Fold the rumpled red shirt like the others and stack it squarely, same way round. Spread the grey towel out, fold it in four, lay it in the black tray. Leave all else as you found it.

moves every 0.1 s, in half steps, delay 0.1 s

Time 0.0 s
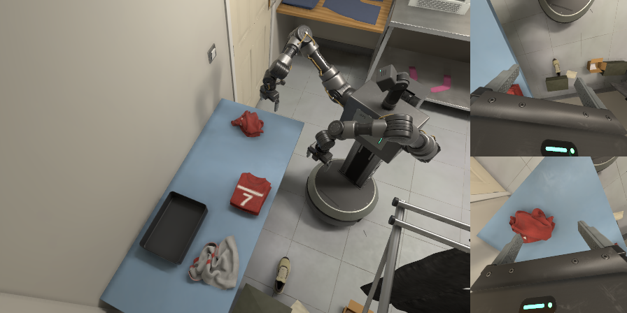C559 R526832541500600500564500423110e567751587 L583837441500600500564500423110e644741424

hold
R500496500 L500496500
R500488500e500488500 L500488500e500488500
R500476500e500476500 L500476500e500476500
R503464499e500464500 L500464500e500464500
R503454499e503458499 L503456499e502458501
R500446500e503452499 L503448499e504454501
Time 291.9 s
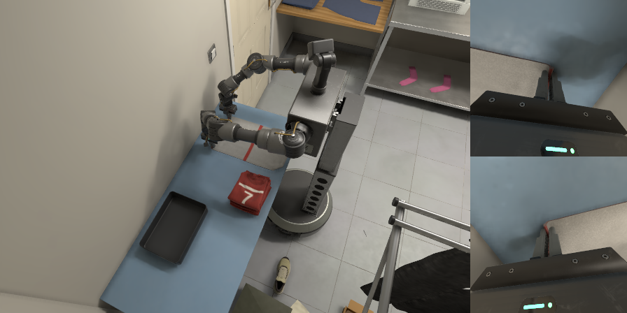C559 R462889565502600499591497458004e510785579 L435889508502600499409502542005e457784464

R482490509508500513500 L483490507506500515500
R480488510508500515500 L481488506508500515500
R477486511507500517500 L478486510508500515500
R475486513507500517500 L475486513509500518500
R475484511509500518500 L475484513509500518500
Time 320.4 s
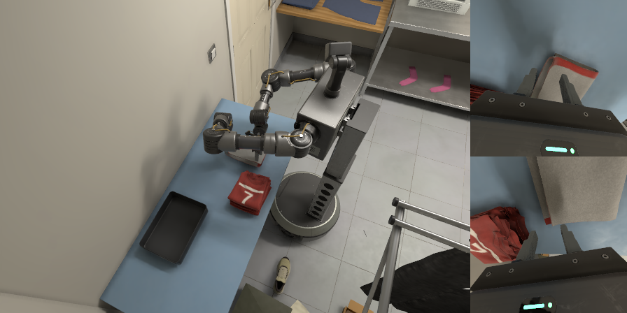C559 R507869472494597475541525588046e528787545 L461870489497600502528499596046e455768436

R506494508503500499500 L507496498499506502500
R508490513 L511496497499512502500
R511488518503500499500 L512496496497514501500
R513488523504500499500 L514494496497516501503
R516486527504500499500 L518494497499520502500
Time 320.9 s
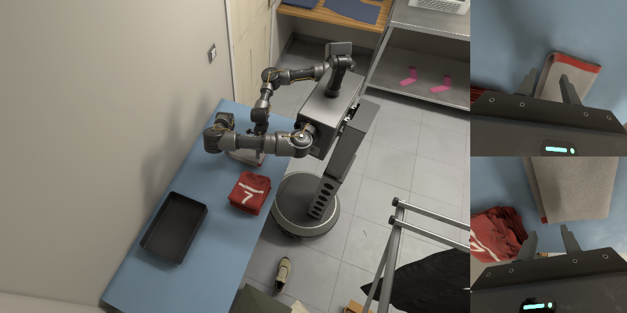C559 R509867475495597477541523588046e528786547 L463869488496600501536501593046e455768437

R518484527504500499500 L520494496499522504500
R520482530505500497500 L523494495497524503500
R521482532505500497500 L523494495497526503500
R522480537507500498500e500472525 L525494494497528503500
R525480540507498498500e499462523 L527494494497530503503
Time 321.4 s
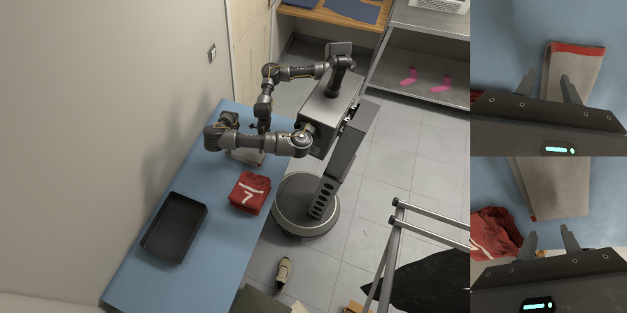C559 R514862482496598481542519589046e528782552 L469868487493600500555503584049e455766438

R525480540508500496500e499460521 L529494495499530504500
R526480542508500496500e502460526 L529496495499530504500
R527480545507500498500e503462524 L533496496497532503500
R527482545507500498500e503462524 L533498496496534505503
R529482547508500496500e504462525 L535498497496536505500e505492529
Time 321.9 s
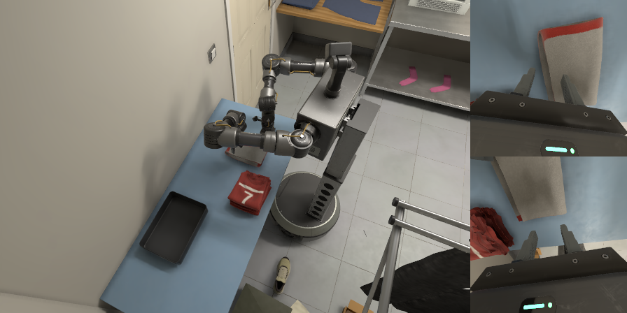C559 R520857493498599487542513590046e528773559 L476866485490600501575507565055e456765441

R530484550508500496500e505462529 L535498495496536505500
R528484549505500497500e510466533 L537496497497536503500
R529488547505498497500e511482537 L539504496497536503503
R528486549e514474534 L537504497496534505500
R528486549504500499500e513466536 L537504497496534505500
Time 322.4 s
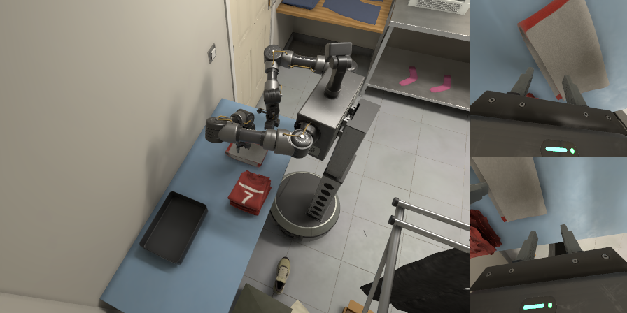C559 R528854505500600492542507591046e530764566 L485867484486599501592512538058e457764448

R528486549 L540504501497536503500
R528488549504500499500 L540508499497536503503
R525488551504500499500 L538506500498534506500
R524490548504500499500 L538508500499532504500
R525490546 L540510501497532503500
